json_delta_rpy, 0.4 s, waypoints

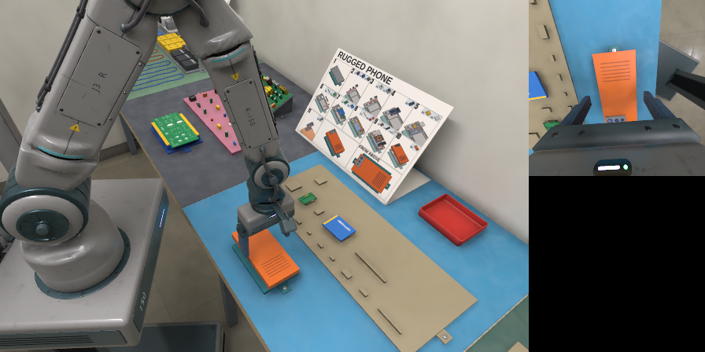R 401 89 884, 0 0 -100, -87 -49 0, 96. Base. Camera 380 -394 1523, 3 74 -68, 100 -4 0

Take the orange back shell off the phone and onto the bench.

{"arm": {"position": {"x": -2.1, "y": 1.2, "z": -20.1}, "rotation": {"roll": 0.1, "pitch": 0.3, "yaw": 0.3}, "grip": 0.84}, "base": {"forward": 0.1, "left": 0.0, "turn_left": 0.0}}
